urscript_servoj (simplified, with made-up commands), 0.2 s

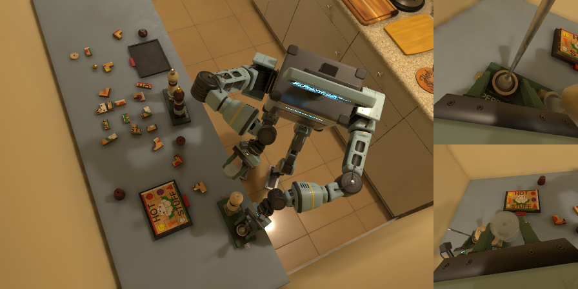R joints 147 36 -103 117 -114 100 105, 546 -216 278, 66 -40 -63, -51 -86 0, 51. L joints 107 8 -93 71 -135 44 51, 688 -76 51, 66 -39 -64, -51 -86 0, 65. Torso joints 412. Base. Camera 1065 -221 1514, -44 -6 -90, -34 93 10
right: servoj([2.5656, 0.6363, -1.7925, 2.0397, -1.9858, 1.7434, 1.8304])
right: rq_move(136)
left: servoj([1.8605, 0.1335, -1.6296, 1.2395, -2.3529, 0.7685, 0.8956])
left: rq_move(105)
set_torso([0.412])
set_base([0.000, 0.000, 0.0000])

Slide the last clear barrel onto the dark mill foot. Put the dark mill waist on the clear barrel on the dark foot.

right: servoj([2.5511, 0.5790, -1.7859, 1.9868, -1.9854, 1.7448, 1.8353])
right: rq_move(149)
left: servoj([1.8699, 0.1884, -1.6211, 1.3464, -2.3769, 0.8122, 0.9357])
